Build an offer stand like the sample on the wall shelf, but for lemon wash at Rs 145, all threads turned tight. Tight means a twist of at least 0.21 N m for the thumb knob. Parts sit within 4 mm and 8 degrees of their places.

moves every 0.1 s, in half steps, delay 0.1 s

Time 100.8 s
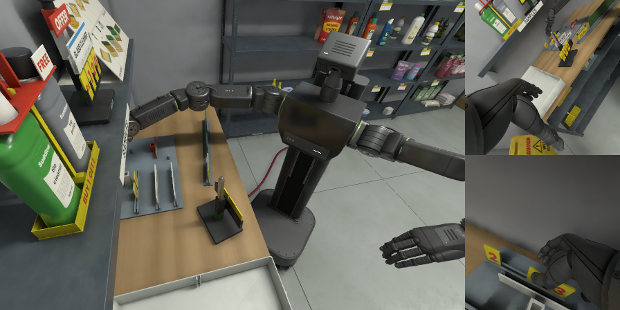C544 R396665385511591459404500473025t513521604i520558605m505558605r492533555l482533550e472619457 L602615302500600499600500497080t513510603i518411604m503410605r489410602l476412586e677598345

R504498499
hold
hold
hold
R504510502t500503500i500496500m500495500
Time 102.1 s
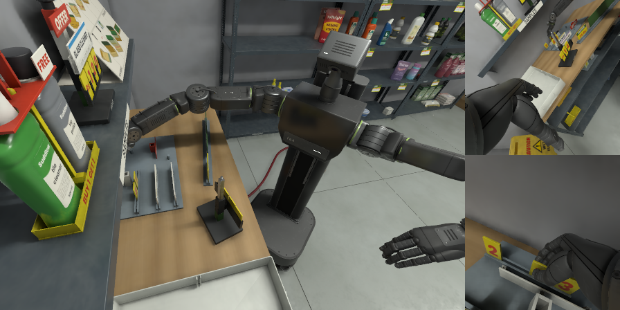C544 R396672384511591459404500473007t513527604i520548605m505546605r492533555l482533550e472622456 L602615302500600499600500497080t513510603i518411604m503410605r489410602l476412586e677598345

Rt500503500i500496500m500496500
Rt500503500i500495500m500500499
R504494502t500503500m500500499
R503468500t500501500i499499500m500497499
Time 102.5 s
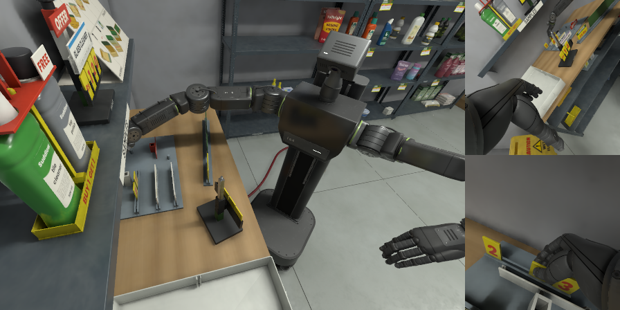C544 R396672384511591459404500473002t513530604i521544606m505545605r492533555l482533550e472621456 L602615302500600499600500497080t513510603i518411604m503410605r489410602l476412586e677598345

R504438499498500504500t500505498i499498498m500494498r500501499l500500499e500466507
R511416492492500516500t501509497i498496498m499493497r500500498l500500498
R525414483488500527500t501511496i499496498m499494497r500500497
R551420478483498531500t501511496i499495498l501500498
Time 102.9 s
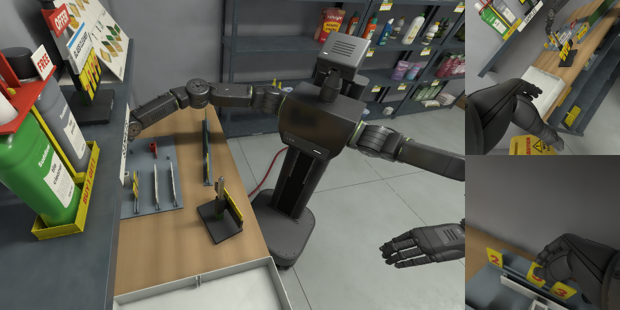C544 R397660383504590457404492474000t513530604i520544605m505542605r492533553l482533548e472615461 L602615302500600499600500497080t513510603i518411604m503410605r489410602l476412586e677598345

R580430477485496527500r500500498l501500498e504470575
R608444483490496513500r500500498
R624456491496496501500r500500498l500500498
R633466499501496492500
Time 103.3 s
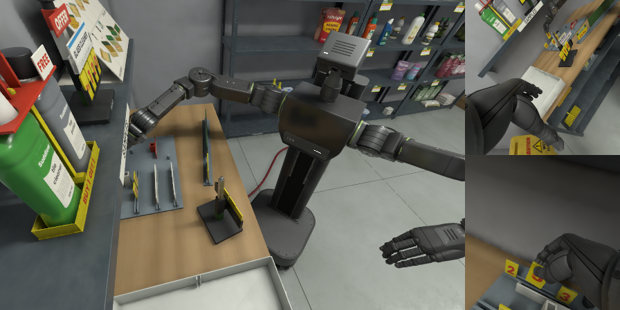C544 R413650379495587451406480473000t513531604i520544605m505542605r492533551l483533546e473611474 L602615302500600499600500497080t513510603i518411604m503410605r489410602l476412586e677598345

R636472504506496488500r500500498l500500498
R637476508510494490500
R637478511511492492500
R637482514514490495500t500510497m500495498r500501499l500501499
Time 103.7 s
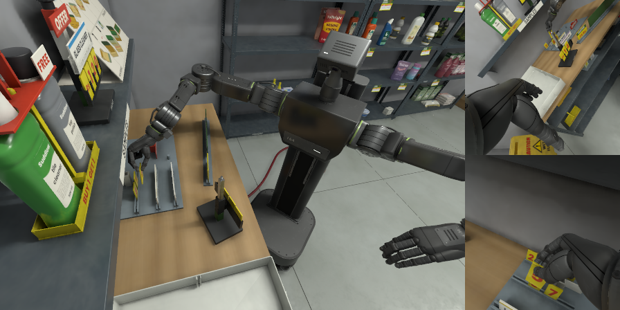C544 R435646380501589454406485470000t513531604i520544605m505542605r492533549l482533544e474610482 L602615302500600499600500497080t513510603i518411604m503410605r489410602l476412586e677598344

R637484518514490495500e507488520
R637484518515490496500
R639484520516490495500
R639486520516488495500r499501499l500501499
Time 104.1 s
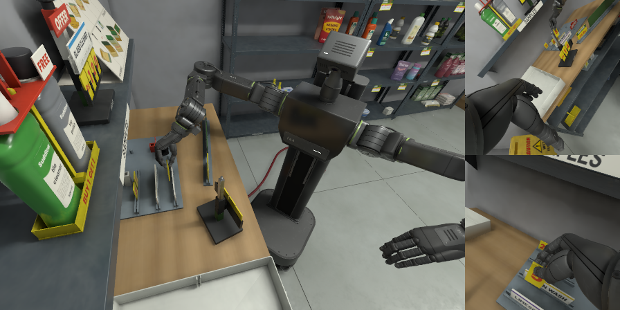C544 R459643383504592461407489464000t513531604i520543605m505543606r492534548l482534544e475609485 L602615302500600499600500497080t513510603i518411604m503410605r489410602l476412586e677598344

R637486518516488495500e503466485
R637486518518488497500
R637488518518490497500e505446464
R634494511516490498500r500501499e510432450
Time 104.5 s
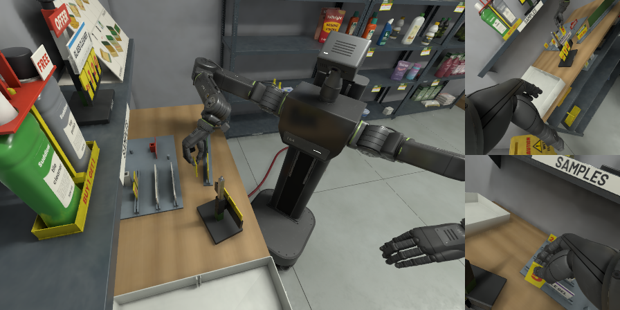C544 R482641386508595469410493458000t513531604i520543605m505543606r491535547l482535543e476603482 L602615302500600499600500497080t513510603i518411604m503410605r489410602l476412586e677598344

R624500498515490496500e517416437
R596516477e520416424
R565530460508496497500e518436415
R536536452
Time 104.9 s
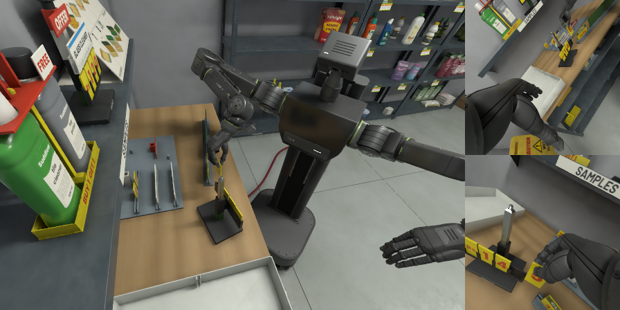C544 R499642383510596475411497454000t513531604i520543605m505543606r491536547l482535543e479590470 L603615302500600499600500497080t513510603i518411604m503410605r489410602l476412586e677598344

R519534453503498498500
R507524467
R504514482
hold
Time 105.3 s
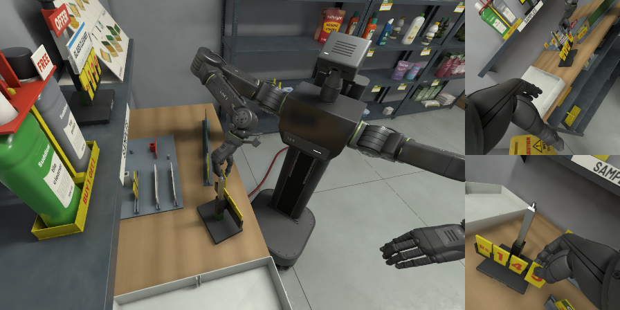C544 R502647376511597477412499453000t513531604i520543605m505543606r491536547l482535543e479588461 L602615301500600499600500497080t513510603i518411604m503410605r489410602l476412586e677598344

hold
hold
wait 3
R498500504
hold
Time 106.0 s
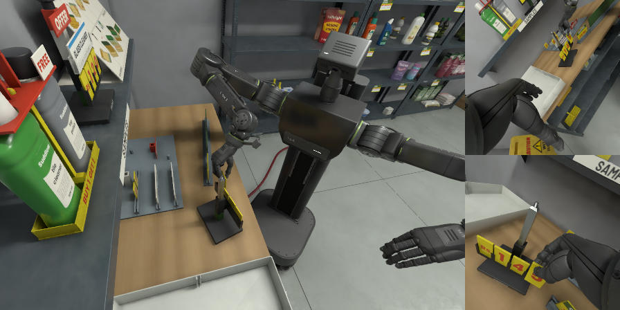C544 R502648376511597477412499453000t513531604i520543605m505543606r491536547l482535543e479588461 L603615302500600499600500497080t513510603i518411604m503410605r489410602l476412586e677598344

R498500504
hold
hold
R501494502504498512500
R502490499509496521500
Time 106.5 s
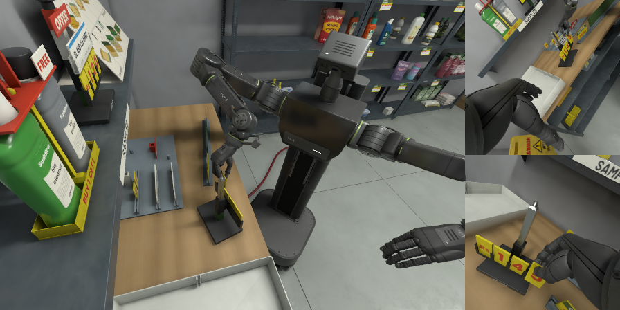C544 R501648376510597477412498453000t513531604i520543605m505543606r491536547l482535543e479588461 L603615302500600499600500497080t513510603i518411604m503410605r489410602l476412586e677598344

R500490497509494521500e517472472
R498494497505496514500e517476479
R495496496
R490498497500500503500
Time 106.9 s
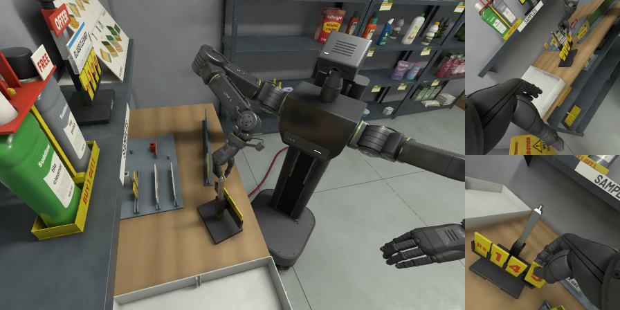C544 R501646375501598481414491450000t513531604i520543605m505543606r491536547l482535543e482584457 L603615301500600499600500497080t513510603i518411604m503410605r489410602l476412586e677598344

R488498497
R486500495
R489500496
R495500496
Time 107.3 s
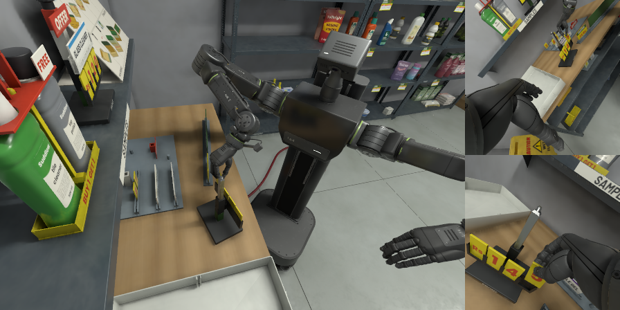C544 R499646374500598481414491450000t513531604i520543605m505543606r491536547l482535543e482584457 L603615302500600499600500497080t513510603i518411604m503410605r489410602l476412586e677598344

R499500496500498500500
R504498495
R504498495500492500500
R503500498497488500500
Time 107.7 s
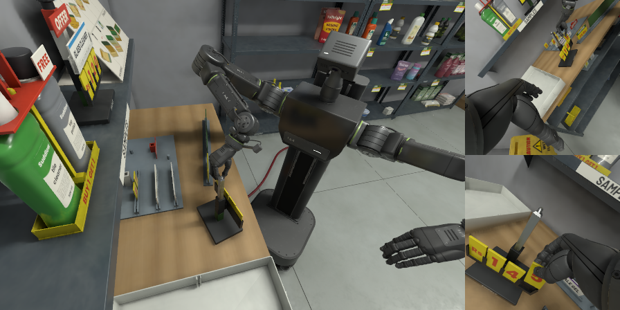C544 R499646373501598481414491449000t513531604i520543605m505543606r491536547l482535543e482584456 L603615302500600499600500497080t513510603i518411604m503410605r489410602l476412586e677598344

R500504503492486496500
R497508510487490493500
R494514515482496489500
R492516519480502487500
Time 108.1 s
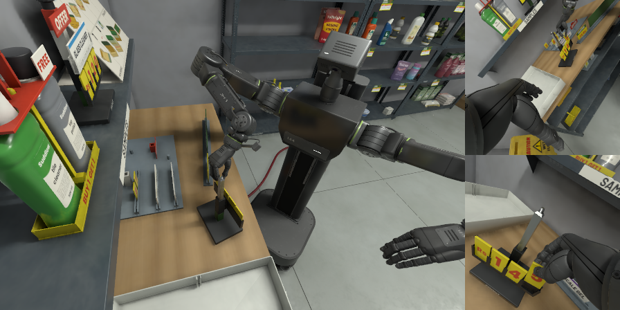C544 R499648373505597475417490444000t513531604i520543605m505543606r491536547l482535543e479588461 L603615302500600499600500497080t513510603i518411604m503410605r489410602l476412586e677598344

R494514515486504491500
R497506510
hold
hold
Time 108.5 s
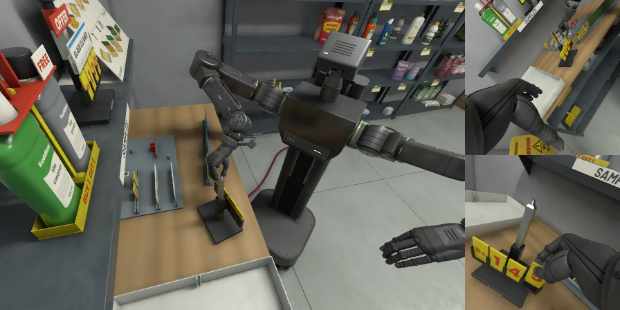C544 R498649375508595469416490446000t513531604i520543605m505543606r491536547l482535543e478592465 L602615302500600499600500497080t513510603i518411604m503410605r489410602l476412586e677598344

R501512504496502498500
R499524508495502496500t501511496i499496499r500501500e496512501
R499534508
R499532506
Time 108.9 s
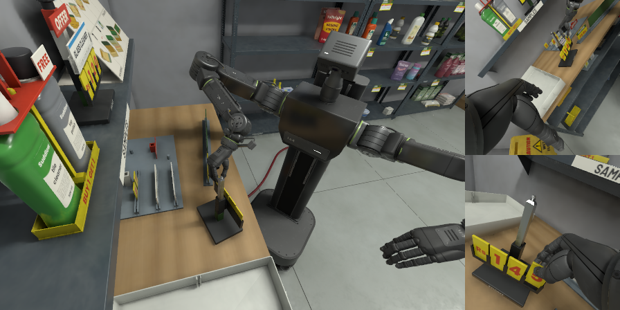C544 R498653375510594467416490447000t513531604i520544605m505543606r492536547l482535543e477593465 L603615302500600499600500497080t513510603i518411604m503410605r489410602l476412586e677598344

R501524504
hold
R500504503
hold
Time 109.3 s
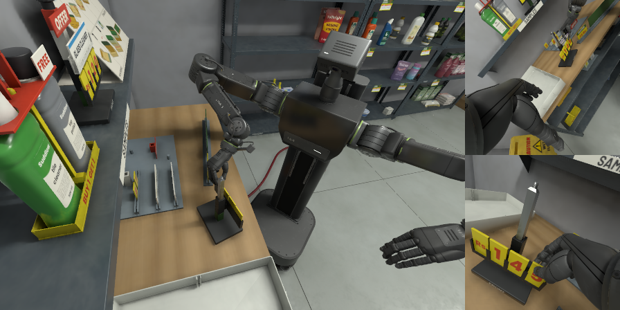C544 R498656375510594467416490447000t513531604i520544605m505543606r492536547l482535543e476595465 L603615301500600499600500497080t513510603i518411604m503410605r489410602l476412586e677598344

R500500503
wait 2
R501502502t500505498i499498499m500497498
Rt500499500i500499500m500499500e496510498
R500502503i500501500m500501500
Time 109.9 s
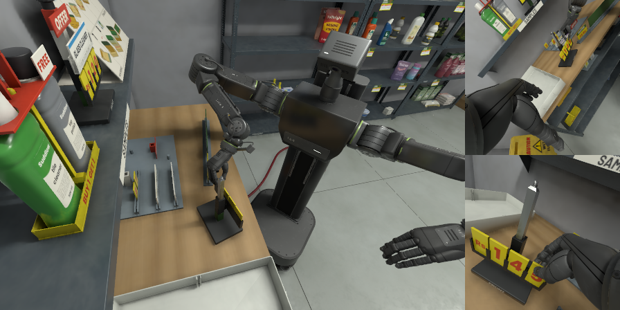C544 R498656375510594467416490447001t513530604i520544606m506543606r492536547l482535543e476595465 L603615302500600499600500497080t513510603i518411604m503410605r489410602l476412586e677598344

R500502503t500499500i500502500m500502500
Rt500498500i500503500m500503500
Rt500497500i500503500m500503500
R500492503t500492500i500510500m500512500r500499503l500499503
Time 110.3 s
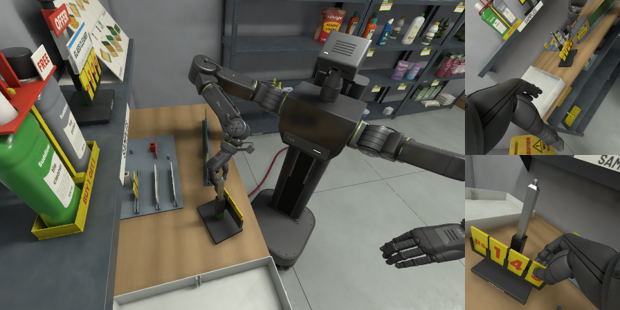C544 R498656375510594467416490447006t513528604i520547606m506546606r492536547l482535543e476596465 L602615302500600499600500497080t513510603i518411604m503410605r489410602l476412586e677598344

R500482503t500486501i500513500m500516500e497504510
R498460504501496502500t500483501i500516500m500517500r500498505l501498505e500496520
R490442507502490503500t500487500i500514500m500513499r500500503l500499503e506492528
R464444515511474512500t500494500r500501503l500500502e503500553
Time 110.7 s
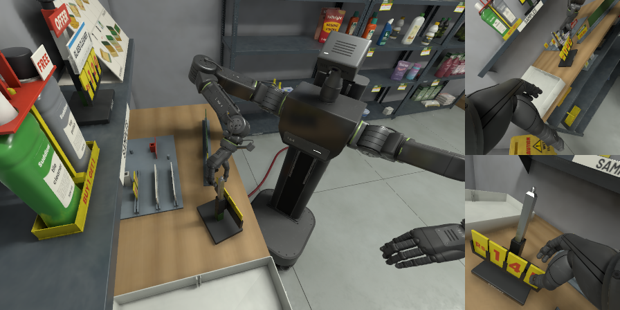C544 R498651376510594468417490446040t513511605i520564606m506565606r492535552l482533547e476596467 L603615302500600499600500497080t513510603i518411604m503410605r489410602l476412586e677598344

R431460525519458521500t500499500r500500502l500500501e497528572
R397484530523450530500l500500501e494548578
R377502531521450534500l500500501e494562568
R368516528519456538500r500500501
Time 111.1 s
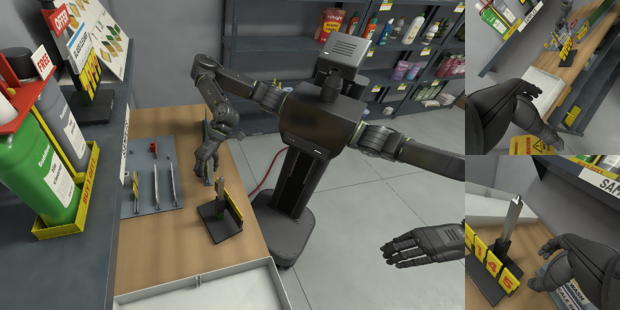C544 R483647380503598481435487425045t513510605i520568606m506568605r492535554l482533549e475602479 L603615302500600499600500497080t513510603i518411604m503410605r489410602l476412586e677598344

R365522525515460539500l501500501
R365524525513464540500
R365524525513464540500r500499501
R365524525513464540500
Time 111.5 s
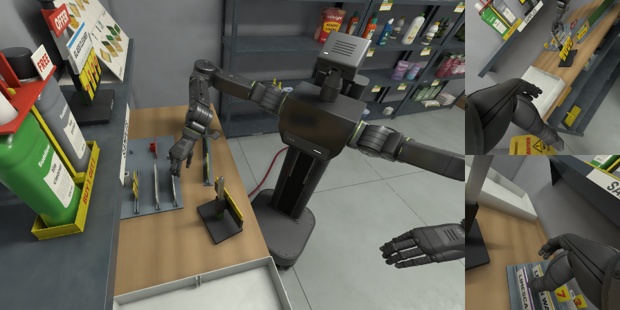C544 R459651384484598488457482411045t513510605i520568606m506568605r492535555l482533550e475609486 L602615302500600499600500497080t513510603i518411604m503410605r489410602l476412586e677598344

R366526522513464540500
R364526523513464540500
R366526522513464540500e494518489
R366524522514464537500
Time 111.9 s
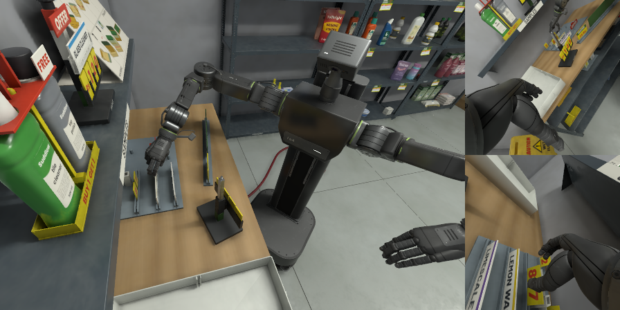C544 R436655388465593490481483403045t513510605i520568606m506568605r492534555l482533550e475612487 L602615302500600499600500497080t513510603i518411604m503410605r489410602l476412586e677598344

R367528524514464535500
R378534525517458519500
R394540523522452503500
R421540515522450486500
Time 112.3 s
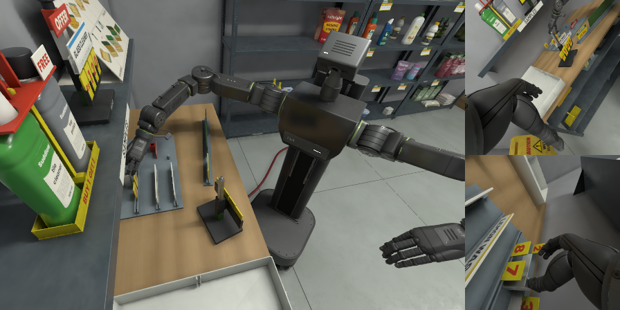C544 R414661392457590490506492400045t513510605i520568606m506568605r492534555l482533550e473614479 L602615302500600499600500497080t513510603i518411604m503410605r489410602l476412586e677598344

R449536506520454477500
R474524502513466480500
R491512502507480487500
R498504504
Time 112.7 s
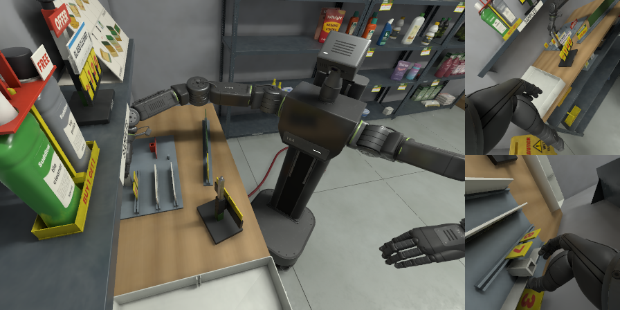C544 R407666393470595491527499404045t513510605i520568606m506568605r492534555l482533550e471618462 L602615301500600499600500497080t513510603i518411604m503410605r489410602l476412586e677598345

hold
hold
hold
hold
hold
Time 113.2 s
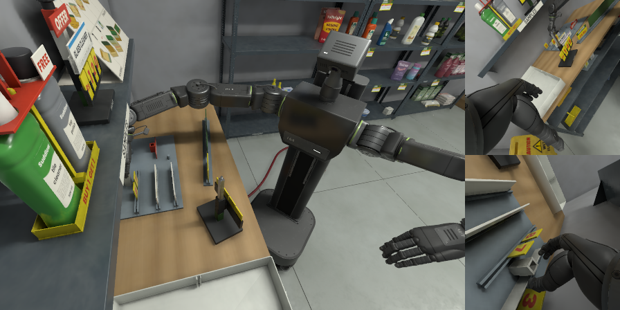C544 R407667393471595491528500404045t513510605i520568606m506568605r492534555l482533550e472619461 L602615302500600499600500497080t513510603i518411604m503410605r489410602l476412586e677598345

R503498500
hold
R503496500
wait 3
R504514502t500502500i500498500m499498501
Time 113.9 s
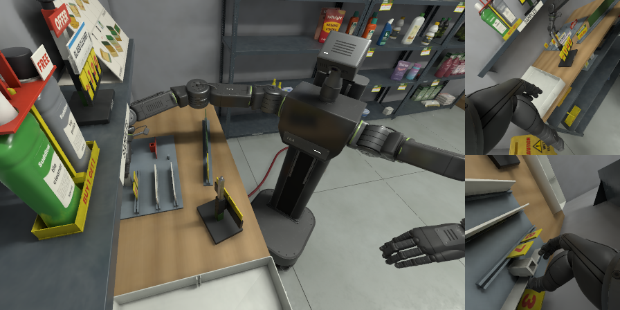C544 R407667393471595491528500404045t513510605i520568606m506568605r492534555l482533550e472619461 L602615302500600499600500497080t513510603i518411604m503410605r489410602l476412586e677598345

R504530502t500505500i500495500m499495501
R504540502i500495500m500495500
R504538502t500505500i500494500m500494500
R504528502t500505500i500494500m500494500
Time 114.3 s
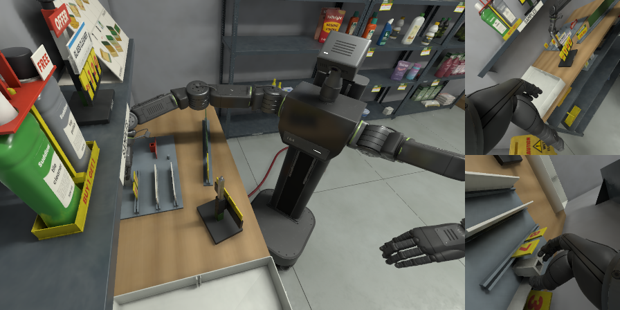C544 R408672393471595491528500404035t513515605i520562606m505563606r492534555l482533550e471621461 L602615302500600499600500497080t513510603i518411604m503410605r489410602l476412586e677598345

R504516502t500505500i500494500m500494500
Rt500505500i500494500m500494500
R503502500t500505500i500494500m500494500
Rt500506500i500494500m500494500
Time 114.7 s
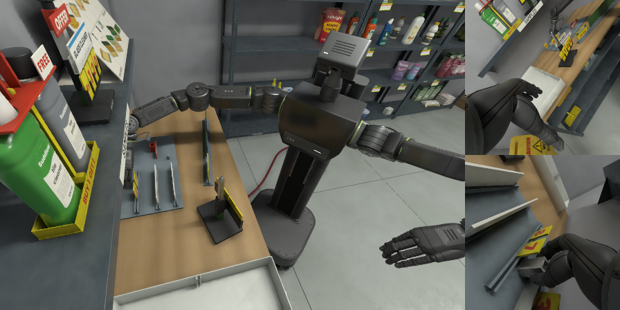C544 R408675393471595491528500404022t513520605i520555606m505555606r492534555l482533550e471622461 L602615302500600499600500497080t513510603i518411604m503410605r489410602l476412586e677598345

Rt500502499i500498499m500499499
Rt500507498i499498499m500498498
Rt501512497i499496499m500496498r500500498l500500498
Rt501514496i499494498m500494498
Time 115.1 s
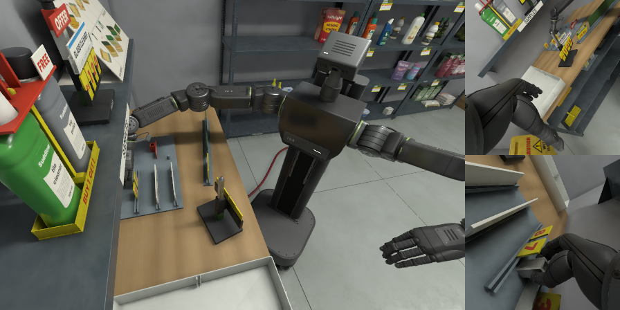C544 R408675393471595491528500404020t513521605i520554606m505555605r492534555l482533549e471622461 L602615302500600499600500497080t513510603i518411604m503410605r489410602l476412586e677598345

R502496503t501513497r500500497
R504490502500500503500i499493498m500493498l501500498
R503480500r500500498
R506460498499502506500r500500498l500500498
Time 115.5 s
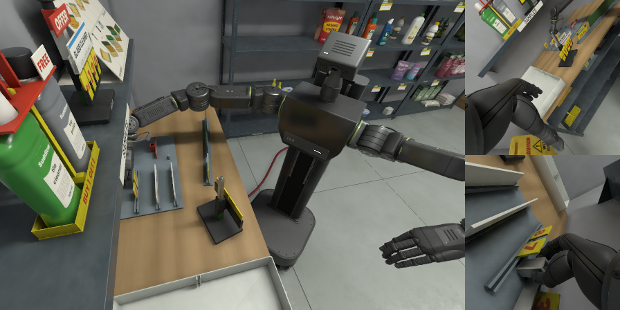C544 R408674393470595491528500404019t513522605i520554605m506554606r492534552l483533547e471622462 L602615302500600499600500497080t513510603i518411604m503410605r489410602l476412586e677598345

R506442498497502510500
R511434492495502519500r500500498l500500498e502462539
R517436487491502527500
R521440481488504534500r500500498l500501498
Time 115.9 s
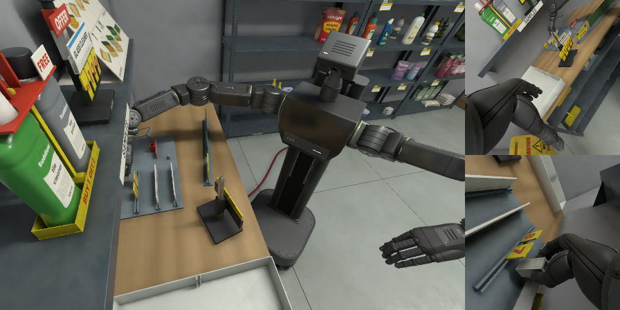C544 R409664391461591489527500404019t513522605i520554605m506554606r492534550l482533545e472616468 L602615302500600499600500497080t513510603i518411604m503410605r489410602l476412586e677598345

R524444479488506537500
R528444474487508535500
R533446465485512534500r500501499l500501499
R540452454485520524500
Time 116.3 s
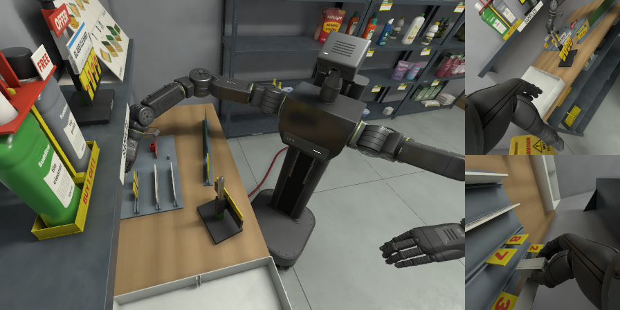C544 R412654387442580486522499402019t513522605i520554605m506554606r492534548l482535543e473612476 L602615302500600499600500497080t513510603i518411604m503410605r489410602l476412586e677598344

R548460444485530514500
R560468424484542499500e500476460
R570472407481554492500r499501499
R576470395477564487500
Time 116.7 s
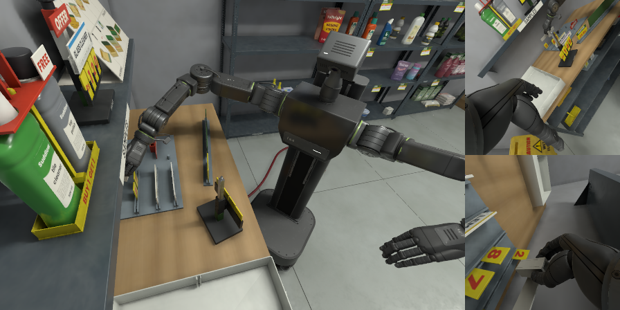C544 R421649375437578493501492400019t513522605i520554605m506554606r492535547l482535543e473608471 L602615302500600499600500497080t513510603i518411604m503410605r489410602l476412586e677598344

R579470392475568487500
R578474395476570485500
R576484405479570483500e527478364
R567500423483570481500e535480368
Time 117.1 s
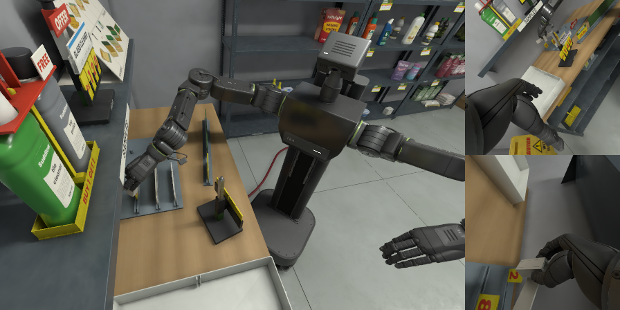C544 R434645358444583507461481410019t513522605i520554605m506554606r491535547l482535543e475604451 L602615302500600499600500497080t513510603i518411604m503410605r489410602l476412586e677598344

R559514442487568477500e541486378
R549530462491568474500e542496390
R543544477495568471500e546498399
R537556489497566470500e550496407
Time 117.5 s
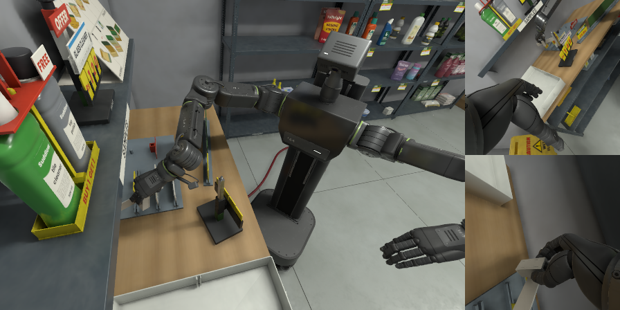C544 R444650350463591521426485434019t513522605i520554605m506554606r491535547l482535543e481603432 L603615301500600499600500497080t513510603i518411604m503410605r489410602l476412586e677598345

R533564497499564468500e548506415
R525574503498552474500e535522433
R518582507498540481500t502513496m499493497r500501500
R509584508499522488500
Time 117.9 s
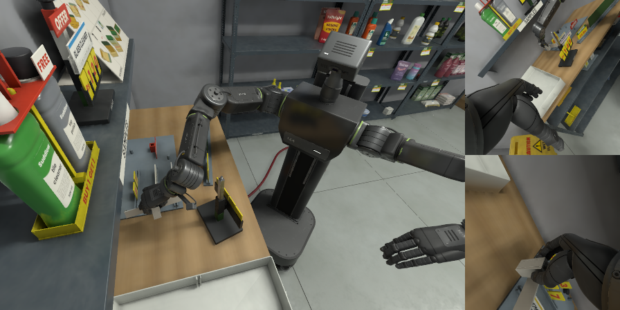C544 R449662349486595528408498462019t513522605i520554605m506554606r491535547l482535543e487605421 L603615301500600499600500497080t513510603i518411604m503410605r489410602l476412586e677598345

R502578509
R499556508
R499532506500500500500
hold
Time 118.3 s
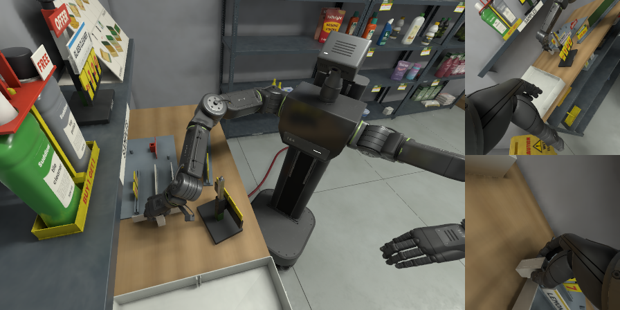C544 R449673350490595529406500466019t514522604i520554605m505554605r491536547l482535543e487611419 L603615301500600499600500497080t513510603i518411604m503410605r489410602l476412586e677598345

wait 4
R498500504
hold
Rt500513497
hold
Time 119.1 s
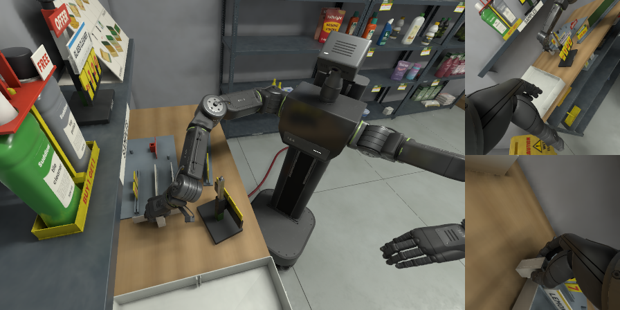C544 R449674350490595529406500466019t514522604i520554605m505554605r491536547l482535543e487611419 L603615301500600499600500497080t513510603i518411604m503410605r489410602l476412586e677598345

hold
R501504504501500502500
R501508502504500502500
R503514500505500504500
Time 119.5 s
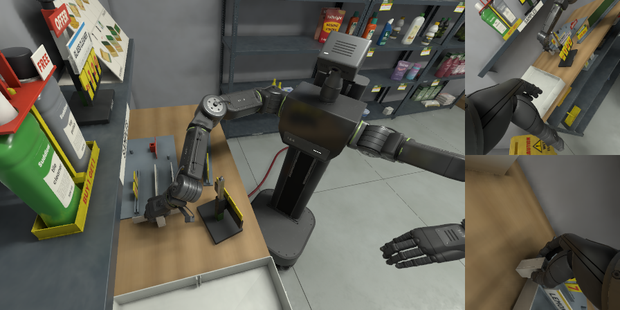C544 R449674350489595529406500466019t513522604i520554605m505554605r491536547l482535543e487611419 L603615302500600499600500497080t513510603i518411604m503410605r489410602l476412586e677598345

R503514500505500504500
R503510500
R501504502
hold
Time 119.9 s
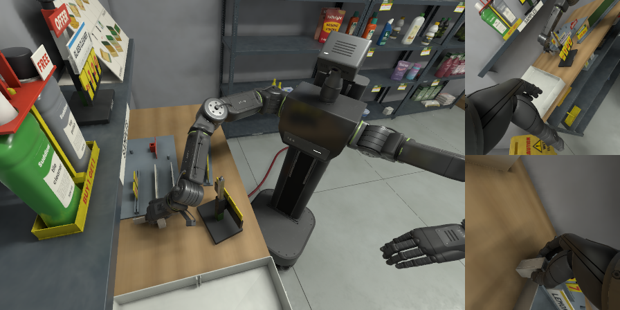C544 R450677350488594532406499466019t513522604i520554605m505554605r491536547l482535543e489613417 L603615301500600499600500497080t513510603i518411604m503410605r489410602l476412586e677598345

hold
R500502503t500510498i500495499m500495498
Rt500503500i500498500m500498500
R500502503t500499500i500501500m500501500
Ri500502500
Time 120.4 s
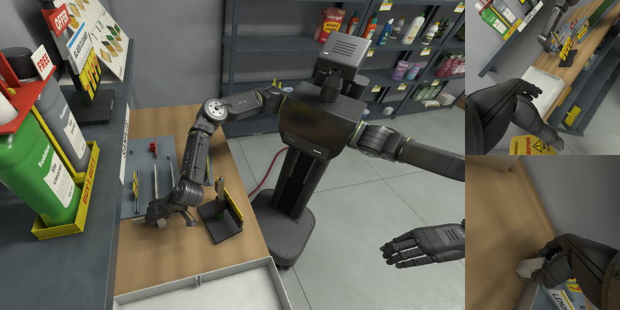C544 R449677350488594532406499466021t513520605i520554606m505554606r491536547l482535543e489613417 L603615302500600499600500497080t513510603i518411604m503410605r489410602l476412586e677598345

Rt500499500i500502500m500502500
Rt500498500i500503500m500503500
R501494504t500495500i500507500m500507500r500499501l500499501
R501486504500496500500t500490500i500512500m500512500
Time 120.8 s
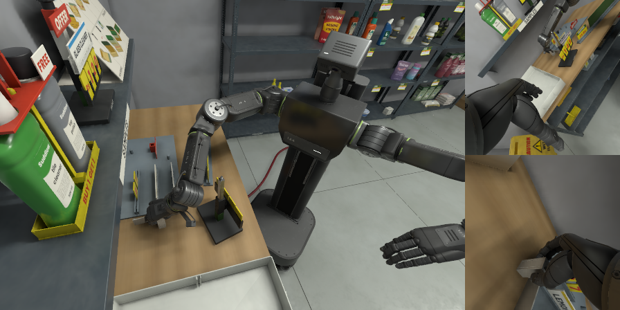C544 R449677350488594532406499466026t513519605i520557606m505557606r491536547l482535543e489613417 L603615301500600499600500497080t513510603i518411604m503410605r489410602l476412586e677598345

R501470504497486500500t500492500r500499505l501498504
R501458504495476496500r500499504l500499503
R502460506492458493500l501499505e470466550
R500472507490444490500r500499503e464470565
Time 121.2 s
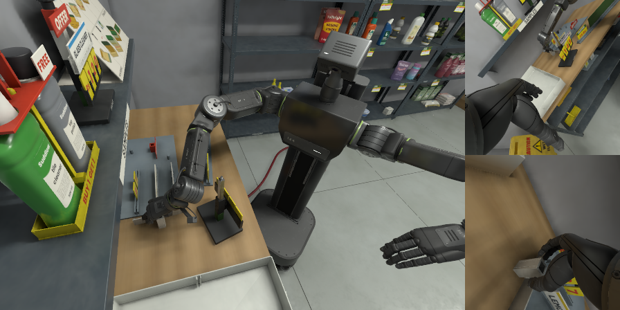C544 R450672350486595529409499457045t513510605i520568606m505568606r491534551l482533546e486609422 L603615301500600500600500497080t513510603i518411604m503410605r489410602l476412586e677598345

R500484507489434488500l501500503e460484573
R500490507490432487500
R500492507490430487500r500500502l500500501
R499494506491430484500
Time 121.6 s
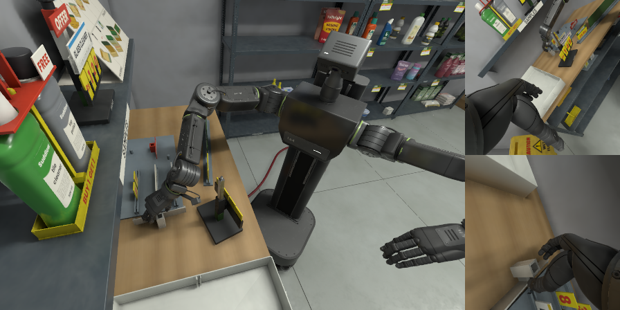C544 R450670350483597518431502427046t513510605i520568606m505568606r492533554l482533550e479607434 L603615302500600499600500497080t513510603i518411604m503410605r489410602l476412586e677598345

R498496507491430484500
R498496507491430484500
R498496507489430486500
R499496506491430484500
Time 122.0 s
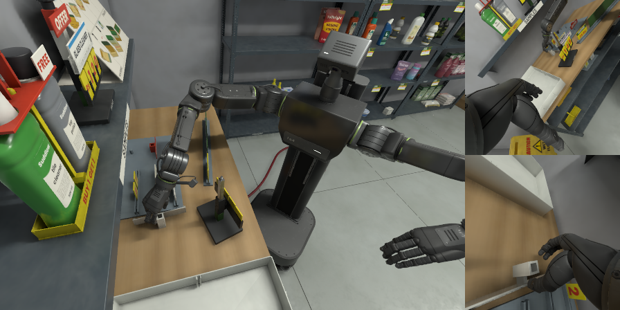C544 R450669351486599507467502406046t513510605i520568606m505568606r492533555l482533550e475611443 L603615302500600499600500497080t513510603i518411604m503410605r489410602l476412586e677598345

R498496504493430485500
R498496504496430485500
R498498504499432486500
R500498503500436487500
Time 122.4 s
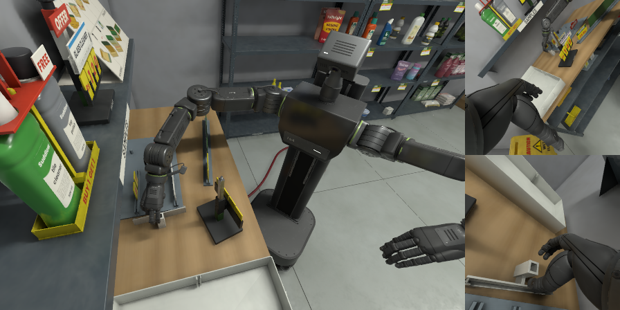C544 R449669351494600500507501400046t513510605i520568606m505568606r492533555l482533550e475619442 L602615302500600499600500497080t513510603i518411604m503410605r489410602l476412586e677598345

R500498503500454490500
R502498503500472493500
R502498503500486497500
hold
